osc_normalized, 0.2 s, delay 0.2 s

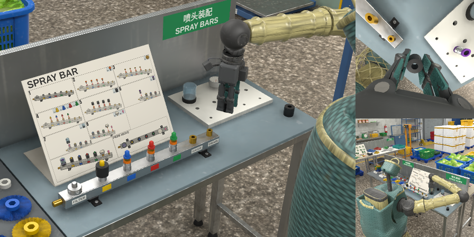R 589 -172 121, 1 0 -100, 38 -93 0, 31. Base. Camera -344 1092 1050, 56 -63 -54, -72 -69 4

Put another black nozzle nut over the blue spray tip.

[0.019, 0.279, 0.038, -0.008, 0.002, 0.492, 0.62, 0.000, 0.000, 0.000]
